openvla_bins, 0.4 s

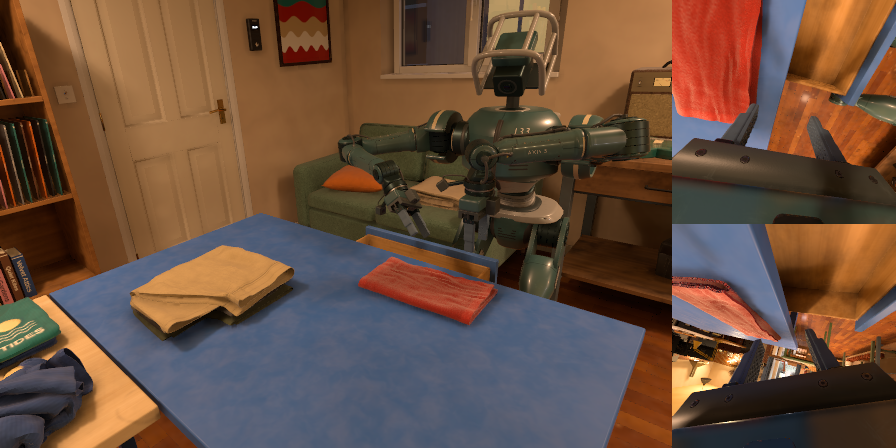R 225 21 1150, 38 83 -41, 64 8 76, 58. L 335 40 1015, 7 92 38, 64 -34 69, 69. Base. Camera 1311, -6 -93 -37

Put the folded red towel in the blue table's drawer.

111 135 101 177 116 143 134 116 139 107 127 130 129 152 128 128 128
